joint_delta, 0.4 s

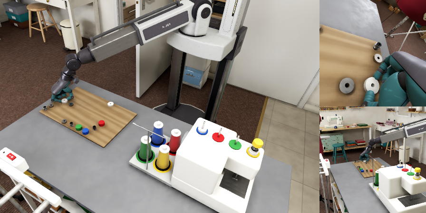R joints 32 72 219 1 -43 -2, 697 -377 8, -12 6 -99, 86 -49 -13, 10, tips 17 26 104, 18 67 105, 6 34 83, -8 30 75, -18 31 67. Torso joints 694. Base. Camera 1201 523 798, -65 -39 -65, -56 82 6

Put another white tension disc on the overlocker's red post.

R500515495499485501490t500504498i501496499m500498494r500498494l502499494 B500500500
